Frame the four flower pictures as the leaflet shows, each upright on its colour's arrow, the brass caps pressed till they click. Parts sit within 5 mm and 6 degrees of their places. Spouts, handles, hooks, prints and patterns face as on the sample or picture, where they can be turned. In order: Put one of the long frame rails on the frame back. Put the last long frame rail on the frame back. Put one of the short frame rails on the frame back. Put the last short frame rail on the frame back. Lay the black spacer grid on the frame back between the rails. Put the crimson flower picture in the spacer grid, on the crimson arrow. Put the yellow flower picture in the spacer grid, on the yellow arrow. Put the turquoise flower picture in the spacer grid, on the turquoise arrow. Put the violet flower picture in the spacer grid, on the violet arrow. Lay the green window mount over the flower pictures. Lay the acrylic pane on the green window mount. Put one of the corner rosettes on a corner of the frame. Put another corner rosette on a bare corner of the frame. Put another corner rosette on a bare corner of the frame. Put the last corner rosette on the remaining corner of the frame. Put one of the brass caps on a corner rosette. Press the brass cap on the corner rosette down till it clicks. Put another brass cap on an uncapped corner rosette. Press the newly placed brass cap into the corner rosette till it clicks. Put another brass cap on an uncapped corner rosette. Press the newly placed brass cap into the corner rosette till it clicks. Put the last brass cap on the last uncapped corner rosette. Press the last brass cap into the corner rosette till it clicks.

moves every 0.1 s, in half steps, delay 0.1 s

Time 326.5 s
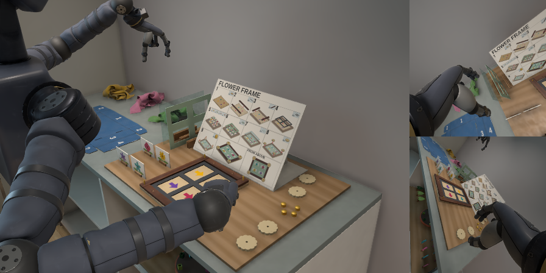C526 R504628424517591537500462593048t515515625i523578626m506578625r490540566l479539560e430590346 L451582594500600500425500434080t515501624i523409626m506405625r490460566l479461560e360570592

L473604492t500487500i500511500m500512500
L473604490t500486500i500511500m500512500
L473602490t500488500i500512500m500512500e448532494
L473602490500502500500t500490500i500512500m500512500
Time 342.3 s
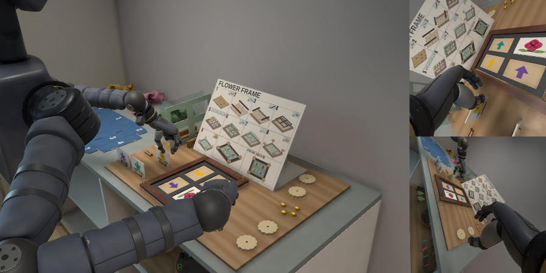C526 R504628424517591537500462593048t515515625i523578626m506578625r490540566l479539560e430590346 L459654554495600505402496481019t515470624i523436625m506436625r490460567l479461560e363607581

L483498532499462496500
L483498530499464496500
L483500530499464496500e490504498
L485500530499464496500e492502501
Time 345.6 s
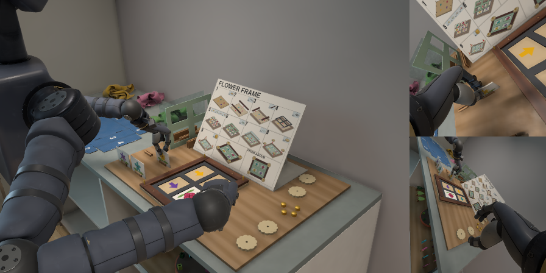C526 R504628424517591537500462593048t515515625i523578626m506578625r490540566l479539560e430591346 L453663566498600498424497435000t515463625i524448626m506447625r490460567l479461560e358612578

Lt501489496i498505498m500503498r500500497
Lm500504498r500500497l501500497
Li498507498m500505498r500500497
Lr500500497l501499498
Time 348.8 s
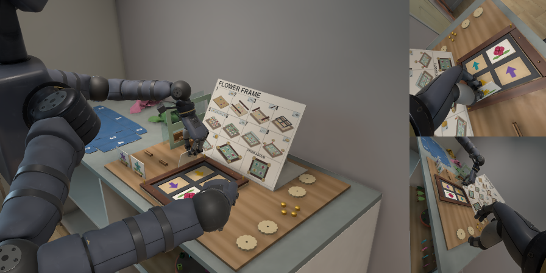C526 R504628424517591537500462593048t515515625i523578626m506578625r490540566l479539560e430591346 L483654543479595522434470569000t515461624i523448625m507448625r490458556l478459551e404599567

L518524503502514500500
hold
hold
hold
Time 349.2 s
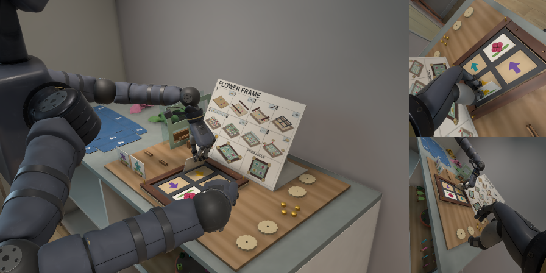C526 R504628424517591537500462593048t515515625i523578626m506578625r490540566l479539560e430591346 L487658544481595524441469574000t515461624i523448625m507448625r490458556l478459551e407599564

L500502498498498498500
L502506498495496493500
L502510498497496493500
L500512498499496496500t502489496i499505498m499505497r500499500
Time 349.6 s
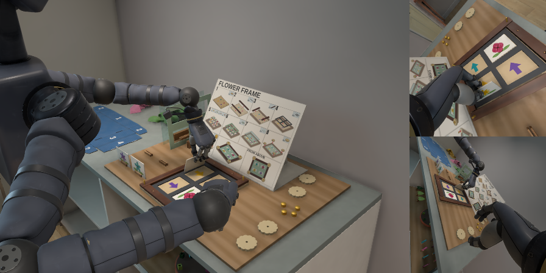C526 R504628424517591537500462593048t515515625i523578626m506578625r490540566l479539560e430591346 L487659544483596522439472574000t515461624i523448625m507448625r490458556l478459551e405600565

L501510496504498503500e507496495
L503508496509500507500e518486491
L505504497511500508500
L503502496507500505500t501492498i499504499m500504499
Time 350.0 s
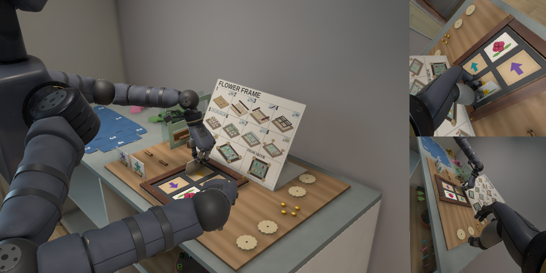C526 R504628424517591537500462593048t515515625i523578626m506578625r490540566l479539560e430590346 L487661543481595526439468572000t515461624i523448626m506448624r490457556l478459551e408599563

L500500498t500497499i500501499m500501499
L500500498496500497500t500501500i500499500m500499500
L500502498495500495500t500502500i500498500m500498500
L502502498495500495500t500500499i499500500m500500499
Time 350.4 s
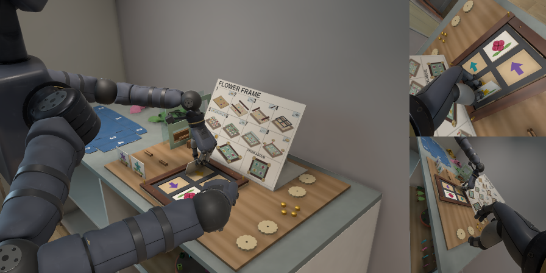C526 R504628424517591537500462593048t515515625i523578626m506578625r490540566l479539560e430590346 L488661542480594526439467572001t515463624i524447626m506446625r490457556l478459551e408599563

L503502496495500495500t500501500i500499500m500499500
L503502496493500495500t500503500i500496500m500496500
L500504498493500495500t500511500i500486500m500489500r500501502l500500503
L500508500493500495500t500504501i500494500m500495501r500502506l500501503
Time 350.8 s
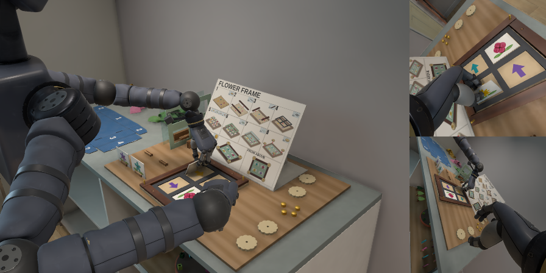C526 R504628424517591537500462593048t515515625i523578626m506578625r490540566l479539560e430590346 L488662541484596522438473573007t515465624i523443626m506443624r490457556l478459551e406601563

L500510500491502495500t500509501i500490500m500490501r500501504l501502506
L502510500490502496500t500503500i500497499m500496500l500501503
L502512500492502497500t500508500i500492500m500491500r500500502l500500503
L500510500493502495500t500502500i500498500m500498500l500500502
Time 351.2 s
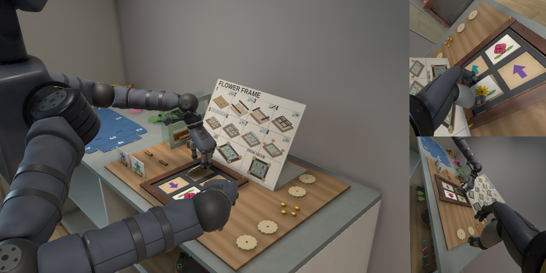C526 R504628424517591537500462593048t515515625i523578626m506578625r490540566l479539560e430590346 L489664541487598516438479575025t515474625i523433625m506433625r490459561l478460556e405603563

L498510502495502495500t500507500i500493500m500493500r500500502
L495510503494500497500t500503500i500497500m500497500r500500502l501500501
L495510505496500497500t500507500i500493500m500493500r500500502l501500501
L495508507496500497500t500503500i500498500m500497500r500500502
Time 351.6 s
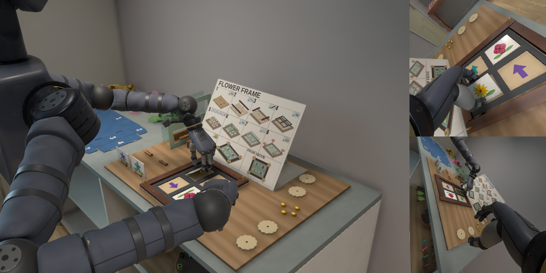C526 R504628424517591537500462593048t515515625i523578626m506578625r490540566l479539560e430590346 L488666542490599512438484577038t515480625i523427625m506427625r490459564l479460558e403605563

L497508506496500497500t500506500i500494500m500494500l500501501
L497508506496500497500t500503500i500497500m500498500r500501501
L498506502497500495500t500507500i500493500m500494500r500501501
L500504498497500495500
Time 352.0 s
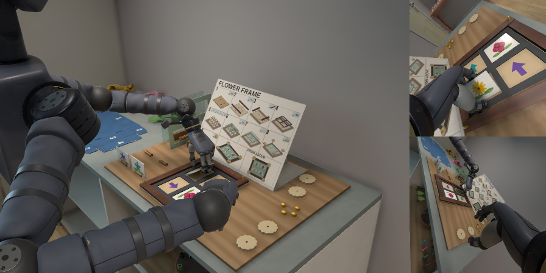C526 R504628424517591537500462593048t515515625i523578626m506578625r490540566l479539560e430590346 L488668543493599509437488577051t515486625i523420625m506420625r490460566l478461560e401607564

L503504492
L507502491
L510500489
L510500489
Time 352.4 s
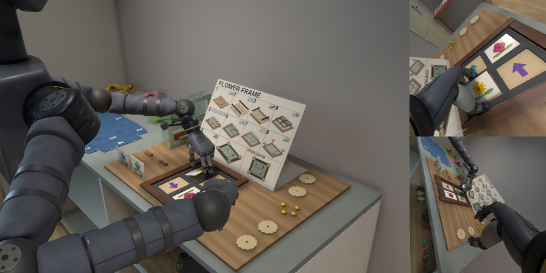C526 R504628424517591537500462593048t515515625i523578626m506578625r490540566l479539560e430590346 L489668541494599508437489577058t515490625i523417625m506417625r490460566l478461560e402607563

L505500493
hold
hold
hold
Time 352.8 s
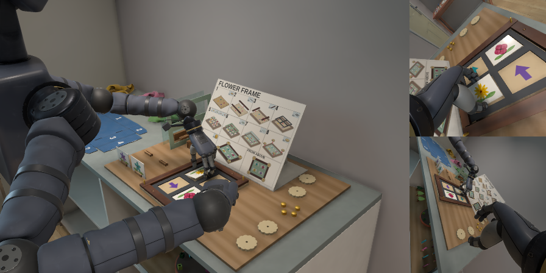C526 R504628424517591537500462593048t515515625i523578626m506578625r490540566l479539560e430590346 L490668540494599508437489577058t515490625i523417625m506417625r490460566l478461560e403607562

L500486500
L500474500502500498500t500496500i500504500m500504500
L506478499511502492500t501494500i500502500m500502500
L511494496519504485500t501490499i500504500m500504499r500500498l500499498
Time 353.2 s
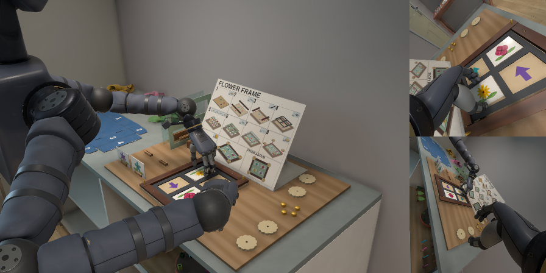C526 R504628424517591537500462593048t515515625i523578626m506578625r490540566l479539560e430590346 L490665540495599510437489577054t515488625i523419625m506419625r490460566l478461560e402606564

L511504496519504485500t500499500i500501500m500501500r499500500l501500500
L507512497512502490500i500501500r500500501
L502518500505500495500r500500501l500500501
L500518502
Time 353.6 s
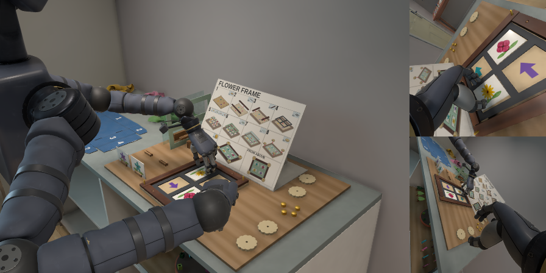C526 R504628424517591537500462593048t515515625i523578626m506578625r490540566l479539560e430590346 L492666540504598521438486577050t515485625i523420625m506420625r490460566l479461559e401607564

L497510506
L495504507
L493504509
L493504509i501502500
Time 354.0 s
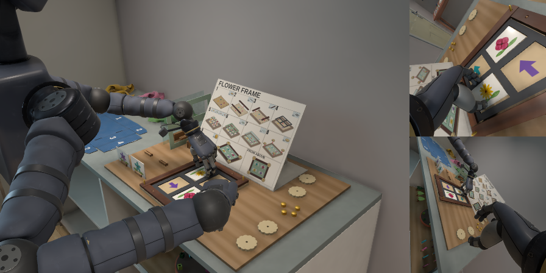C526 R504628424517591537500462593048t515515625i523578626m506578625r490540566l479539560e430590346 L492668540505598521438487577051t515485625i523419625m506420625r490460566l478461560e400608564

L495504507
L495504505
Li500503500
hold
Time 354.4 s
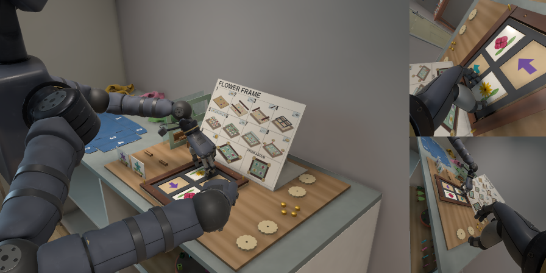C526 R504628424517591537500462593048t515515625i523578626m506578625r490540566l479539560e430590346 L491668541505598521437487577051t515486625i524419625m506420625r490460566l478461560e399608565

Li500503500
Li500503500
hold
L500496502
L500488500
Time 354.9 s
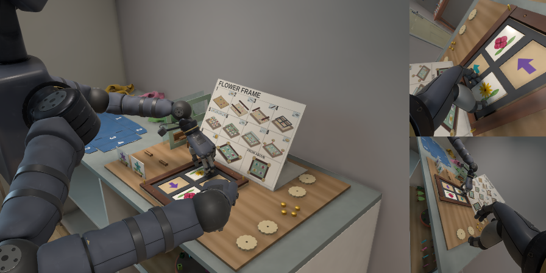C526 R504628424517591537500462593048t515515625i523578626m506578625r490540566l479539560e430590346 L491668541505598521437487577050t515486625i524421625m506420625r490460566l478461560e399608565

L505484495
L507488491i500499500
L505500493i500498500
L502512498
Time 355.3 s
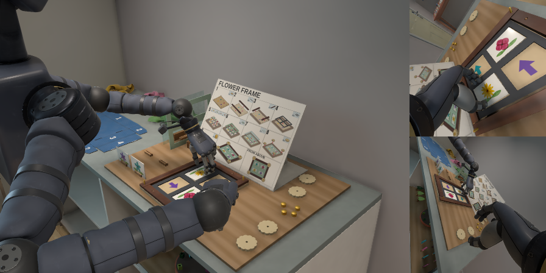C526 R504628424517591537500462593048t515515625i523578626m506578625r490540566l479539560e430590346 L492665540505598521438486577049t515486625i524422625m506420625r490460566l478461560e400607565

L498516502e500500500
L495512503
L495506507
L495504507
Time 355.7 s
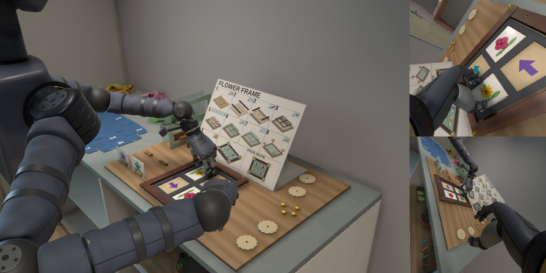C526 R504628424517591537500462593048t515515625i523578626m506578625r490540566l479539560e430590346 L492668541505598521438487577051t515486625i524420625m506420625r490460566l478461560e400607565

L495504507
hold
L497504504i499502500
hold
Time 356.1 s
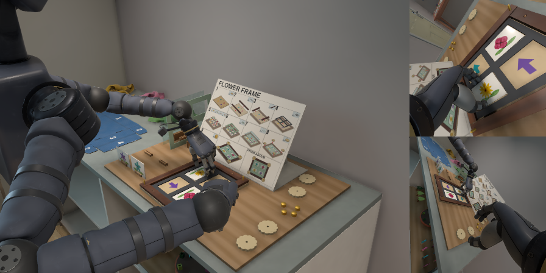C526 R504628424517591537500462593048t515515625i523578626m506578625r490540566l479539560e430590346 L491668541505598521438487577051t515486625i524419625m506420625r490460566l478461560e399607565

Li500503500
Li500503500
Li500503500
L498496502i500503500
L498488500
L497480493502500500500i500501500
L490478486i500499500
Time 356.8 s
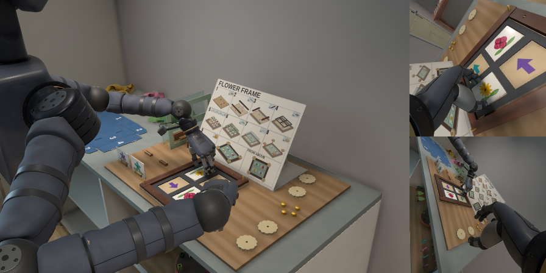C526 R504628424517591537500462593048t515515625i523578626m506578625r490540566l479539560e430590346 L491666541505598521438486577049t515486625i523422625m506420625r490460566l478461560e399606566

L480490475i500498500
L474506470
L481516479
L493518495
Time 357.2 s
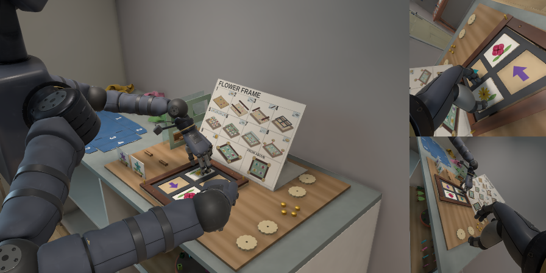C526 R504628424517591537500462593048t515515625i523578626m506578625r490540566l479539560e430590346 L487666536505598522438486577050t515486625i523421625m506420625r490460566l478461560e396608567

L498516502
L498512502
L495506505
L495504507
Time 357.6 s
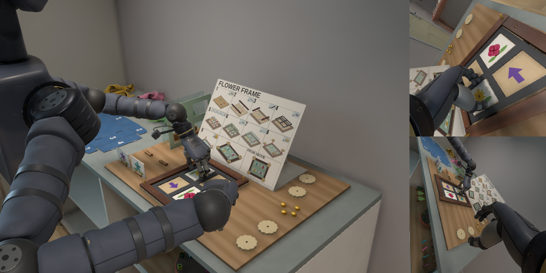C526 R504628424517591537500462593048t515515625i523578626m506578625r490540566l479539560e430590346 L486668536505598521438486577050t515486625i523421625m506420625r490460566l478461560e395609567

L495504507
hold
L497504506i501502500
Li501503500
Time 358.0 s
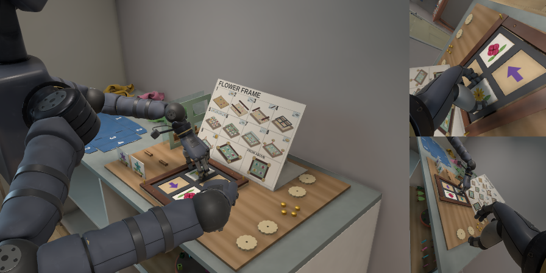C526 R504628424517591537500462593048t515515625i523578626m506578625r490540566l479539560e430590346 L486668537505598521438487577051t515486625i524419625m506420625r490460566l478461560e395609567

hold
Li500503500
Li500503500
hold
L497504504i500503500
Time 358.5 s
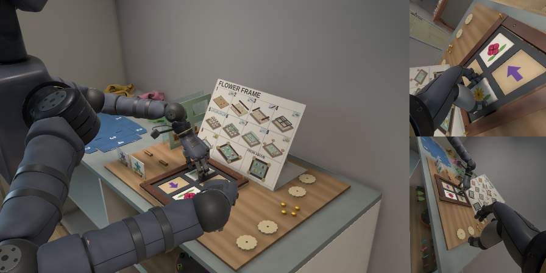C526 R504628424517591537500462593048t515515625i523578626m506578625r490540566l479539560e430590346 L486668537505598521437487577050t515486625i524420625m506420625r490460566l478461560e395609567

L495504505
L495502507
L495502507
L495502507i500501500
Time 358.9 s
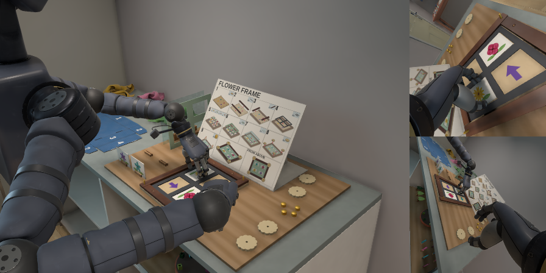C526 R504628424517591537500462593048t515515625i523578626m506578625r490540566l479539560e430590346 L485668538505598521438486577049t515486625i524422625m506420625r490460566l478461560e394609568

Li500499500
L497500504
hold
Li500499500
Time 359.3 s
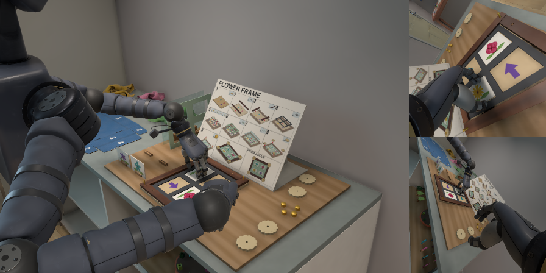C526 R504628424517591537500462593048t515515625i523578626m506578625r490540566l479539560e430590346 L484668539505598521438486577050t515486625i524421625m506420625r490460566l478461560e393609568

L500500500
Li499499500
L500498500
L500490500
L500482500t500496500i500504500m500504500
L500476502498492500500t500488500i501512500m500512500
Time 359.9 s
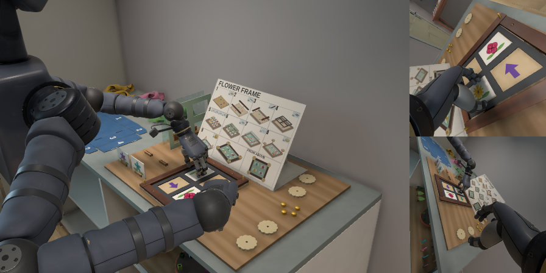C526 R504628424517591537500462593048t515515625i523578626m506578625r490540566l479539560e430590346 L484666539505598522438486577049t515485625i523421625m506421625r490460566l478461560e393608569

L499476504498482500500t500488500i501512500m500512500
L499484504496472501500
L499494504494466501500t500495498m500502499r500500499l501500499
L499498506494462499500t500498500i500503500m500503500r500499500l501500500
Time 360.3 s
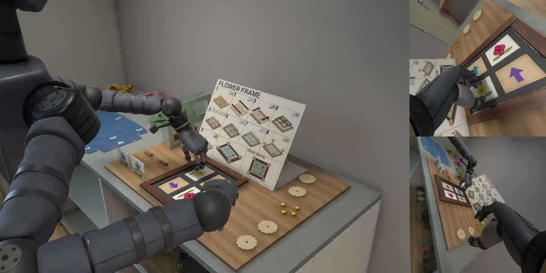C526 R504628424517591537500462593048t515515625i523578626m506578625r490540566l479539560e430590346 L484663540500598519425488564025t515473624i524433625m506433625r490460566l479461559e392608570

L497498508496462499500t500498500i499501500m500501500r500499500e487504506
L497498508496462499500t500495499i499503499m500503499r500500499l500500499e489504504
L495496505494462499500t500499500i500501500m500501500r500501500l500500501
L489496506494460499500t500497499i500503500m500502500r500500499l500500499
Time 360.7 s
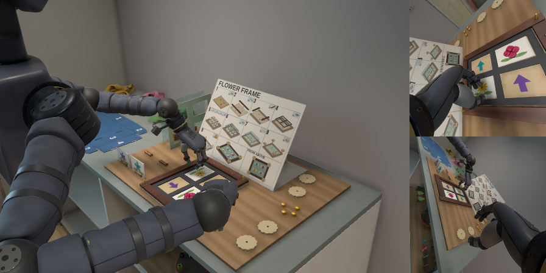C526 R504628424517591537500462593048t515515625i523578626m506578625r490540566l479539560e430591346 L483662541496599515409490541018t515469624i523436625m506436624r490460565l479461559e389609571

L481496507496460499500t500501501i500500501m500501501r500500501l500500501
L470492508496462497500t500498500i500501500m500501500r500499500l500500499
L460490508494462497500t500501501i500499500r500500501l500500501
L450490510494462497500t500501500
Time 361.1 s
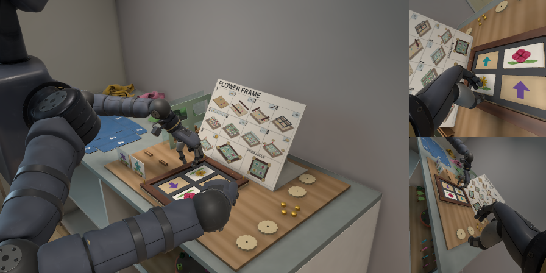C526 R504628424517591537500462593048t515515625i523578626m506578625r490540566l479539560e430591346 L477661542494599510401493514017t515469624i523437625m506437625r490459566l479461559e382613572

L442488509496462497500m500499500
L434486510496460497500
L428486509496460497500
L426486509496462497500
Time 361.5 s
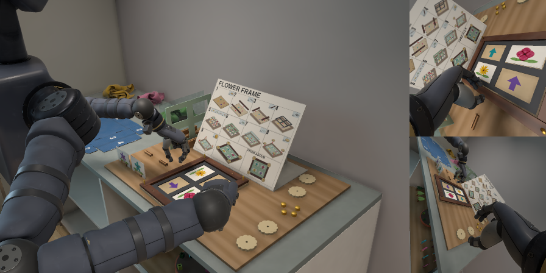C526 R504628424517591537500462593048t515515625i523578626m506578625r490540566l479539560e430591346 L464658544494600505401495485019t515470624i523436625m506436625r490460566l479461560e370616574

L426486509496462497500
L425484511497462495500e441502505
L426484509497462495500
L426486509499462496500
